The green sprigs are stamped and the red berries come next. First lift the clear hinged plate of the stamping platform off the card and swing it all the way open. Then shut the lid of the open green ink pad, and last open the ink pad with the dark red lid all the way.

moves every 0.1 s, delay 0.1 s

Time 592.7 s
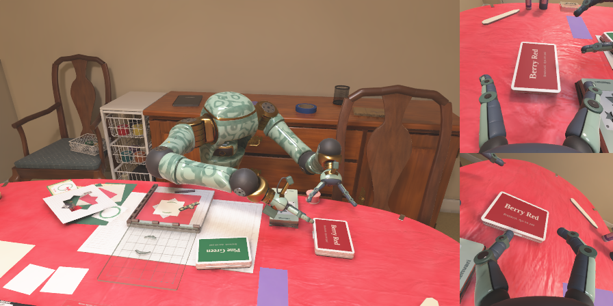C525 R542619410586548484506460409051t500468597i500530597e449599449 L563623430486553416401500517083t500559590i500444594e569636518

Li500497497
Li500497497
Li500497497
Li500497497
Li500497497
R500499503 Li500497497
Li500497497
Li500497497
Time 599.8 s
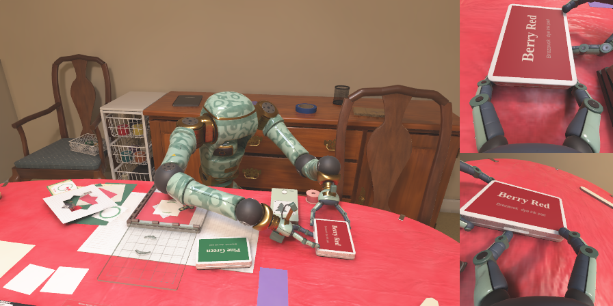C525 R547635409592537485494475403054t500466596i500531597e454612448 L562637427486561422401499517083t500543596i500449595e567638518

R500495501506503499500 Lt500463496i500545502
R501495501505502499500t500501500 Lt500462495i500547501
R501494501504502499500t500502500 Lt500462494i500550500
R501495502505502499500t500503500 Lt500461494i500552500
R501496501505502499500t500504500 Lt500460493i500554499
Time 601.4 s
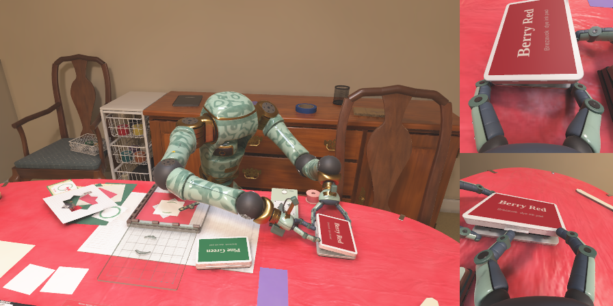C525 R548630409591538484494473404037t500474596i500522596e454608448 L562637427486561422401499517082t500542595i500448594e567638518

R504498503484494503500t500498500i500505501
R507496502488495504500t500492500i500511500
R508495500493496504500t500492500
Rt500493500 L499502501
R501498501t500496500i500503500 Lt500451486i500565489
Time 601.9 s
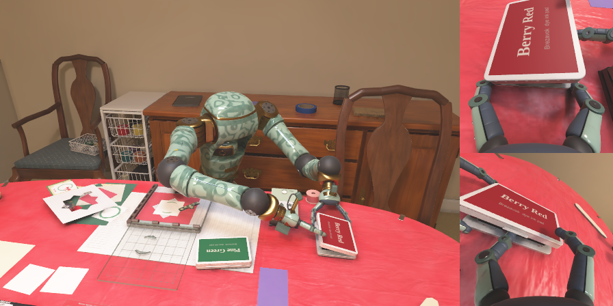C525 R550629409590541484506453412048t500469596i500528597e456607448 L562637427487561422401499516082t500542595i500449594e567638518

Rt500499500
Rt500502500 L500499501500500500500
hold
hold
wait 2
R504489500496500503500
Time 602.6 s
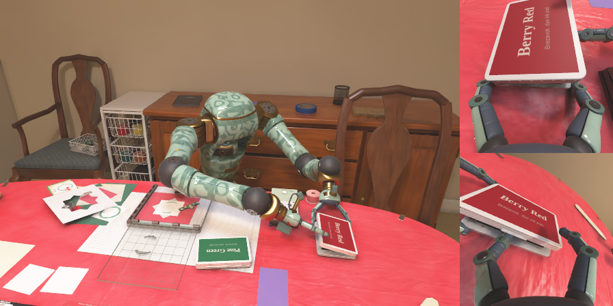C525 R551628409590541484506453412053t500467596i500532597e457606448 L563637427487561422401499516083t500543595i500449595e567638518

R508479497492500507500t500501500
R510479497489500508500
R509482498487499508500
R509484498487500508500t500501500
R509486498489502507500
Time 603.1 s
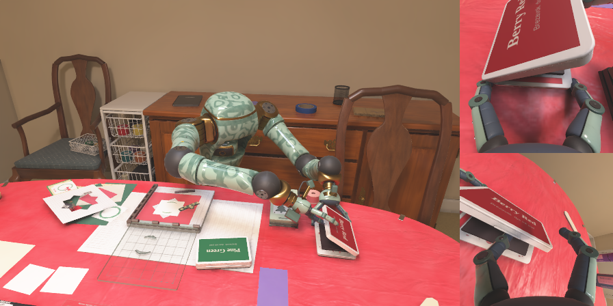C525 R555620407585548477514439422053t500468596i500532597e462599448 L563637427487561422401499516083t500543595i500449595e567638518

R506491499493501504500
Rt500501500 Lt500450486i500563490
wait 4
R499500502
hold
hold
hold
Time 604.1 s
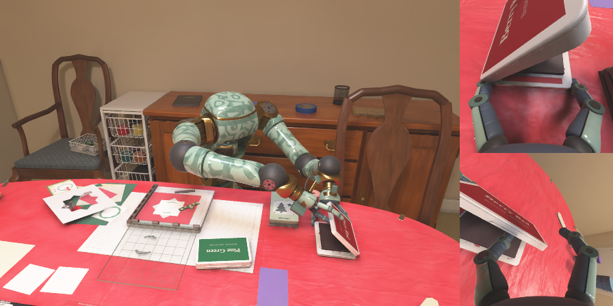C525 R557617406582550472516433427052t500469596i500532597e465594448 L562637427487561422401499516082t500543595i500449595e567638518

L500498501t500471499i500534504
L501497501t500501500i500500501
Lt500503500i500498500
R500499502500501500500 L500497502500499500500t500505500i500497500
L502495504500495500500t500509499i500493496
R500499503500502500500 L505492505500491500500t500514494i500490493
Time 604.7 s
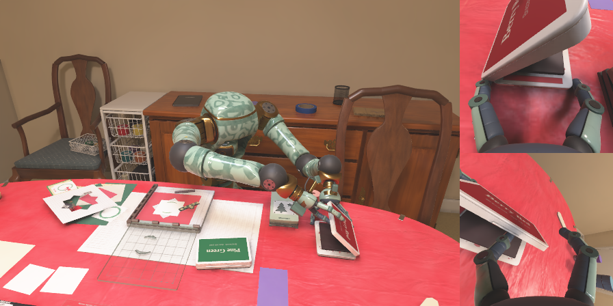C525 R557617406582550471515433427052t500469596i500532597e465594448 L563636428489561422401499513083t500549595i500444593e567638518

L508490506500488500500t500510496
R499498502500502500500 L509489507500487500500t500505498i500499499
R499498501500503500500 L511494506500489500500i500504503
R500498501 L514499504500491500500t500499501
R501498501499501500500 L511503502500494500500i500504503
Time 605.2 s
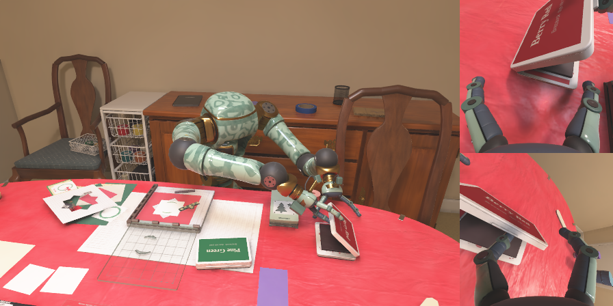C525 R557617406581550468512434426052t500469596i500532597e465593449 L568632430504561421400499494083t500559591i500440590e568638519

R502497501 L506505501
R504494501500501499500 L503504501
R506492501500502499500 L501502501
R510490500500503500500 L500501501
R514489500500503500500t500499500
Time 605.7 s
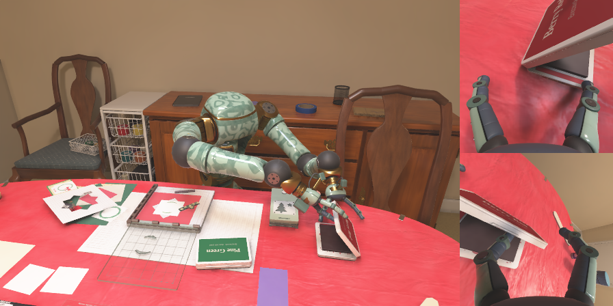C525 R560614405580549466510433426052t500468596i500532597e469591449 L571635430507561421400499490083t500558592i500443592e568638519

R517490499499503499500
R519492499499504499500
R520496499499505499500
R521500498499505499500
R519506498500505499500t500501500
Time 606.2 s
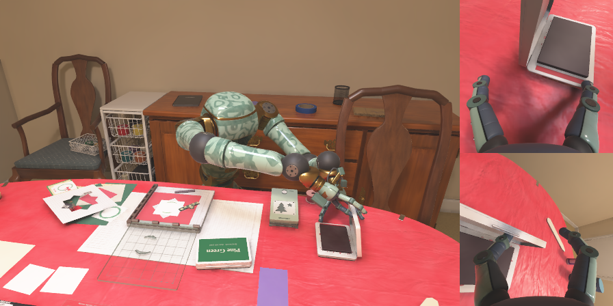C525 R569611403578548460504432427053t500468596i500532597e478590451 L571635430507561421400499490083t500558592i500443592e568638519

R517512499500507499500
R513515500501508498500
R509516500504509496500
R505517500505510495500
R503517501505509495500e512506505
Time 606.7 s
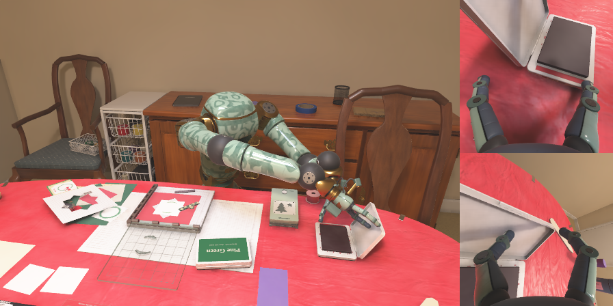C525 R577619401574546451490436424052t500468596i500532597e490593455 L571635430507561421400499490083t500558592i500443592e568639519

R501515501506508496500e512505505
R501513502506508495500e509507504
R501513502505507495500e510509503
R501514502505506496500e509512503
R500512502505505496500
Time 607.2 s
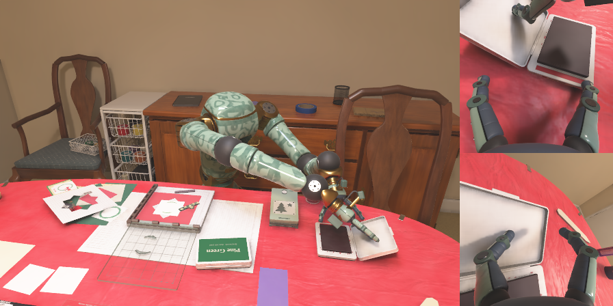C525 R579627401570546445473445421052t500469596i500532597e495595457 L571635430507561421400499490083t500558592i500443592e568639519

R498511502504504496500
R497510502503503497500
R497509503502502497500
R498506503e500511499
R498504503501500500500t500499500
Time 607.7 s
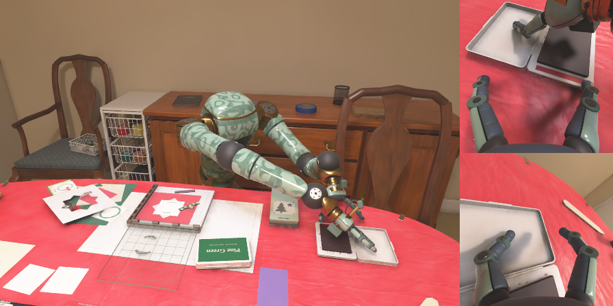C525 R579632401569545444465452419051t500470596i500532597e496599458 L571635430507561421400499490083t500558592i500443592e568639519

hold
R498502502t500496500
R497494501
R497487502t500495500
R498487503
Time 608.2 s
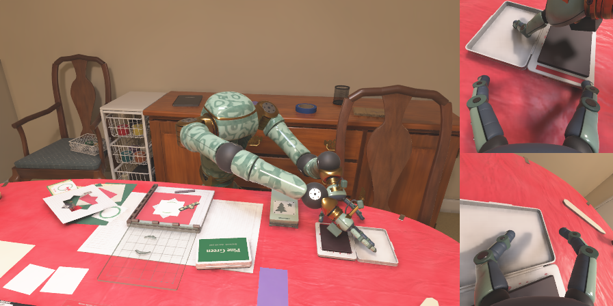C525 R579632400569546444465453419052t500468596i500532597e496600457 L571635430507561421400499490083t500558592i500443592e568638519

Rt500501500
Rt500501500
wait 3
R497499503
hold
R497499503
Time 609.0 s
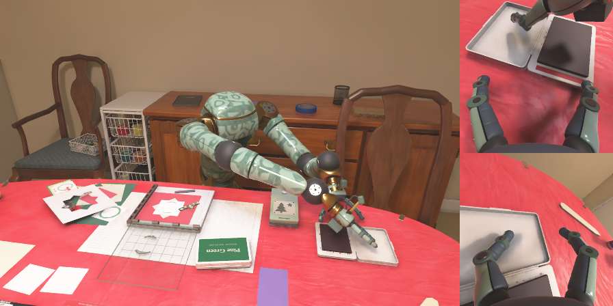C525 R579629401569546444466453419053t500468596i500532597e495598457 L571635430507561421400499490083t500558592i500443592e568638519

hold
hold
hold
R498496503t500491500i500509500 L500489507
R498494503t500494500i500506500 L502479512499500500500
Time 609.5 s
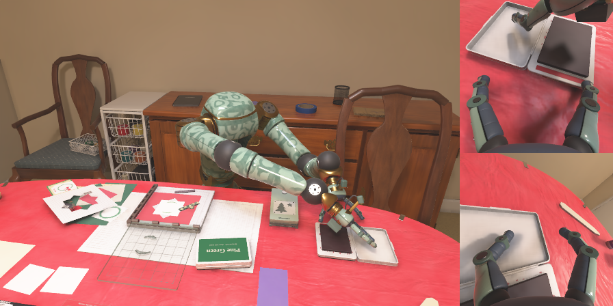C525 R579629401569546444466453419053t500468596i500532597e495598457 L571634430507561421400499490083t500558592i500443592e568638519

R498493504t500486500i500517500 L507474512496499499500e506496502
R497493504t500492500i500505500 L513471511493498499500e506496503
R496494505t500489499i500513498 L517466512490497499500e509495505
R496494505500502500500t500484493i500515493 L519460514488496498500e511493506
R495494504503509498500 L522455516487495497500e512491506
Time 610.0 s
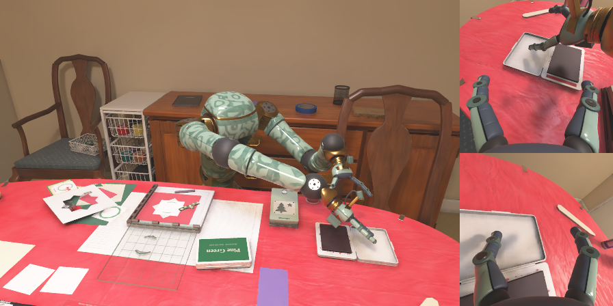C525 R578626401569546443465453419083t500449595i500551596e493595456 L579616437512549414401499486083t500558592i500443592e574636523

R493493503507518495500 L524451518486495497500e513488506
R491494504510526494500t500497498 L524450519486496498500e512487505
R489494506512530493500 L524450520486496498500e511487505
R486495510514534492500i500501499 L522452521486495497500e511487505
R484497515515536492500 L520455520487495498500e509487504
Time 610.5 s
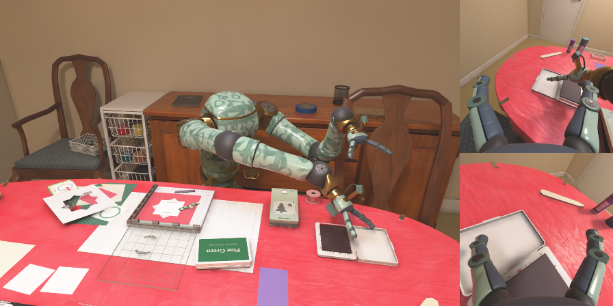C525 R573623403541553426425473439083t500439590i500560590e496591459 L592589447522524405403500477083t500558592i500443592e581629526

R483500520515537492500 L518461518490496498500e507488503
R483502524514537492500 L513469515492498498500
R485504528513535492500 L507482509495499499500
R487504530513533492500
R489504529511528494500
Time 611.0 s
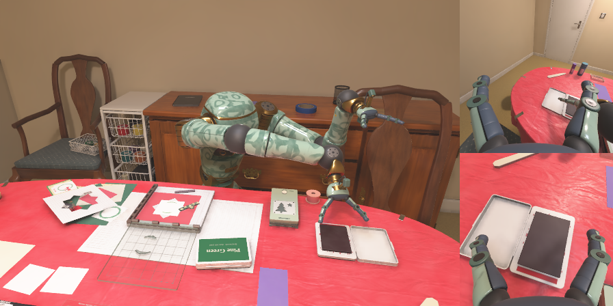C525 R565624415503568427401494490083t500439590i500560590e502589464 L598576454526512404404499474083t500558592i500443592e583624527

R492504526509522495500
R495502516505513497500
hold
hold
R498499500500500500500
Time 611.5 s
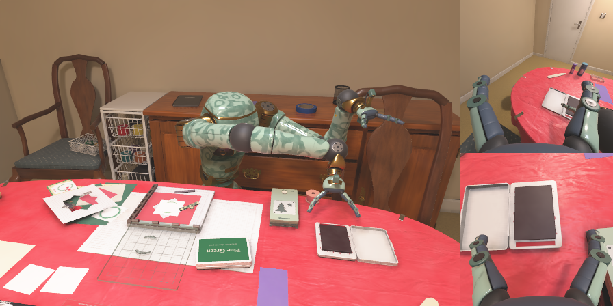C525 R562626423488576436402500517083t500439590i500560590e506589467 L598576453526512404404499474083t500558592i500443592e583624527

hold
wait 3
R498499500
R498499499 L498499500
hold
L498498500
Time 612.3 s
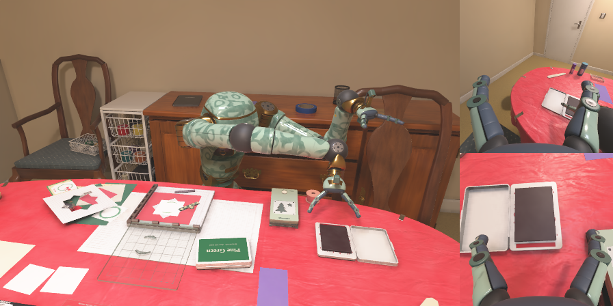C525 R562626423488576436402500518083t500439590i500560590e506589467 L598576453526512404404499474083t500558592i500443592e583624527

hold
hold
R500509498
R502517496501500499500t500502501i500498501
R501519497t500501501i500499501
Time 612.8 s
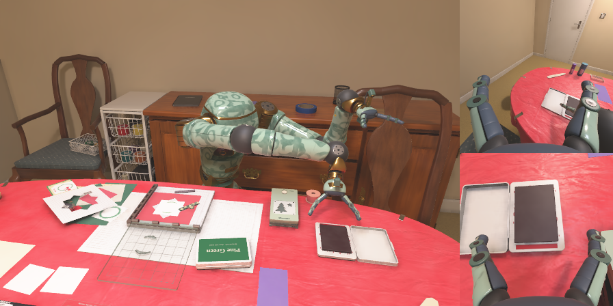C525 R563629422488576436402500518083t500439590i500560590e506590467 L598576453526512404404499474083t500558592i500443592e583624527

R499517500
R498512501501500500500t500505503i500493504
R498508501t500506504i500495503
R498504501t500513505i500488505
Rt500512504i500489504
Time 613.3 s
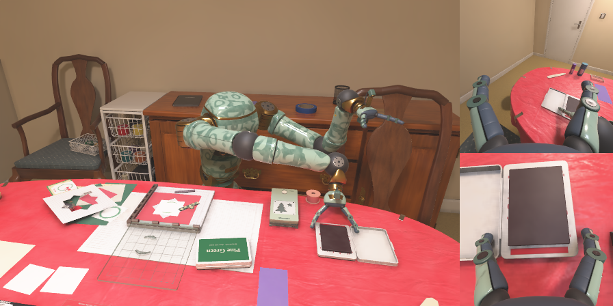C525 R563636421489577437402500518083t500445594i500555593e508595467 L598576453526512404404499474083t500558592i500443592e583624527

Rt500510502i500490503
Ri500496502
hold
R498500501500500500500t500502501i500491503
Rt500502502i500481504
Rt500508503i500472504
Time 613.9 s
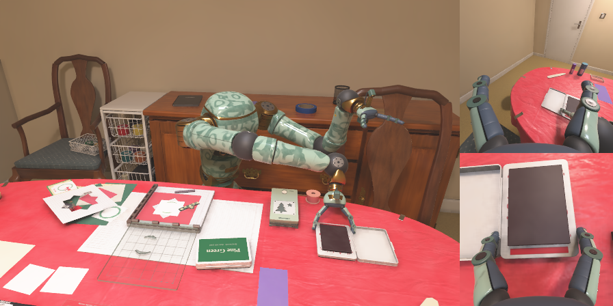C525 R563636421489577437402501518083t500451595i500548596e507595467 L598576453526512404404499474083t500558592i500443592e583624527

Rt500513504i500473503
R498499500500499500500t500520505i500475501
R495499498500493500500
R492499495501486500500
R488499492501481500500t500517505
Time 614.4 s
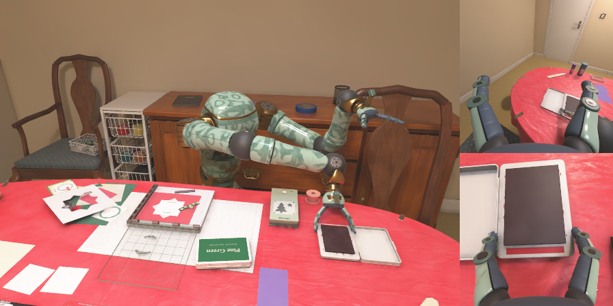C525 R562636420496577436400500507083t500450596i500545596e503594463 L598576453526512404404499474083t500558592i500443592e583624527

R486499491501478500500
R485499490502475500500
R484499489502473501500t500519504e466495484
R482499488502472501500
R482500488502472501500
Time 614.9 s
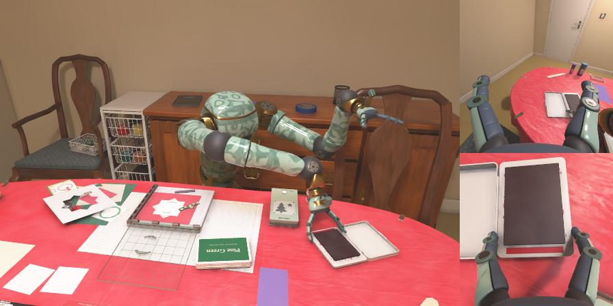C525 R556636415521579442406500465083t500450596i500544596e488590455 L598576453526512404404499474083t500558592i500443592e583624527

R481500488501472501500
R481500489501472501500
R482500490501474502500
R484500491500476502500
R487500493500479501500
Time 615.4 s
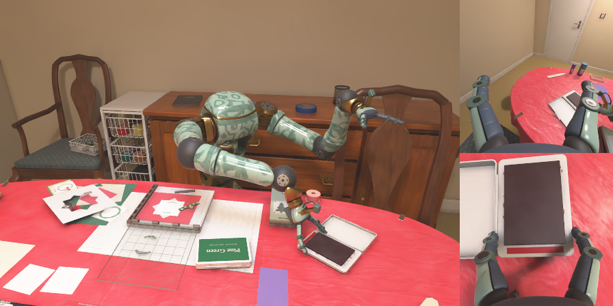C525 R546636408546581464438501421083t500450596i500544596e468594449 L598576453526512404404499474083t500558592i500443592e583624527

R489500495500483501500t500513504i500482502
R493500497500490501500t500504502i500494502
Rt500499500i500501500
Rt500497499i500503500
Rt500496498i500505500
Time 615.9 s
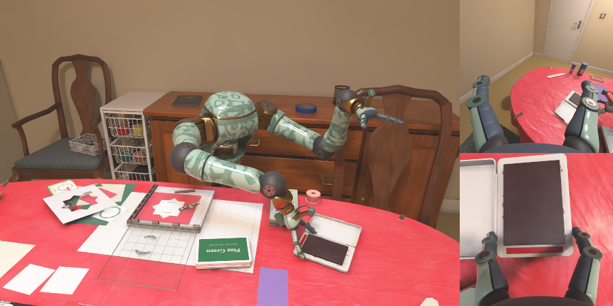C525 R544636406551581473452501412083t500447595i500546596e465596448 L598576453526512404404499474083t500558592i500443592e583624527

Rt500490493i500514494
Rt500493495i500511495
Rt500497498i500507496
hold
Rt500502501
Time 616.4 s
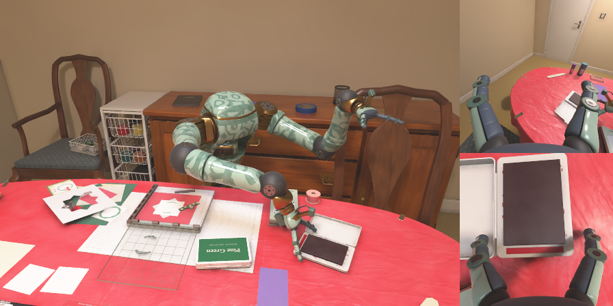C525 R544636406551582472452501412083t500440591i500558592e465596448 L598576453526512404404499474083t500558592i500443592e583624527

hold
hold
R500497501
R499488501
R499478502
R497470503
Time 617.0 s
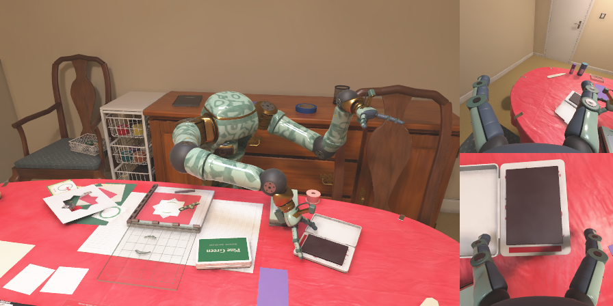C525 R544632406551582472452501413083t500442591i500558592e465594448 L598576453526512404404499474083t500558592i500443592e583624527

R493465505t500498499i500502499
R482462510497503497500
R470461516495507493500
R461460520494509490500t500499499i500501499e450484510
R457461522493509490500e447490514
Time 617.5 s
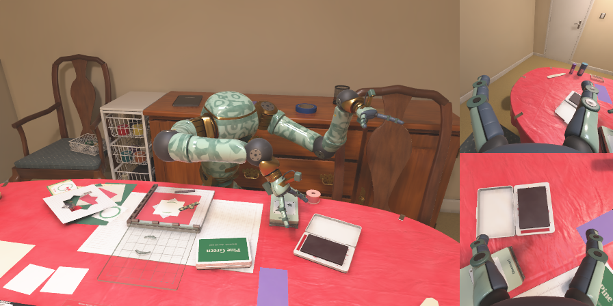C525 R532611412555575463444500417083t500440590i500560591e449585451 L598576453526512404404499474083t500558592i500443592e583624527

R460468522493509490500
R467477518494508492500
R481488511496504495500 L500500501
hold
R500499501500500500500
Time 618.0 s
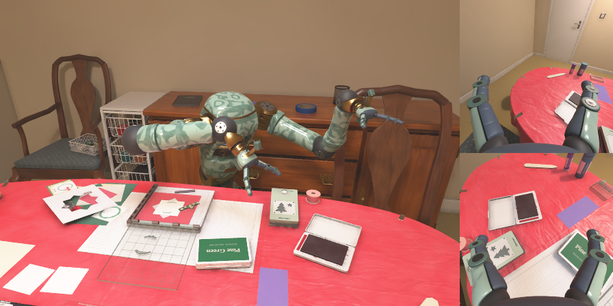C525 R518601419559564451436500423083t500439589i500560590e432586456 L598576453526512404404499474083t500558592i500443592e583624527

hold
hold
hold
hold
hold
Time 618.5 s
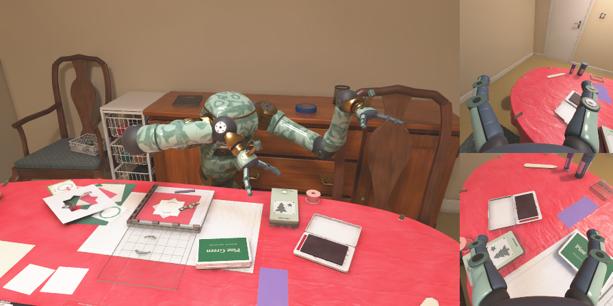C525 R518601419559564451436500423083t500439589i500560590e432586456 L598576453526512404404499474083t500558592i500443592e583624527

hold
hold
hold
hold
hold
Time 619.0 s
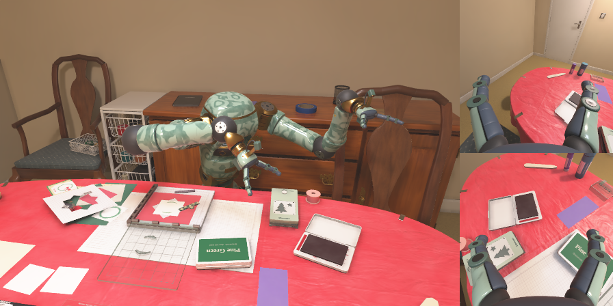C525 R518601419559564451436500423083t500439589i500560590e432586456 L598576453526512404404499474083t500558592i500443592e583624527

done
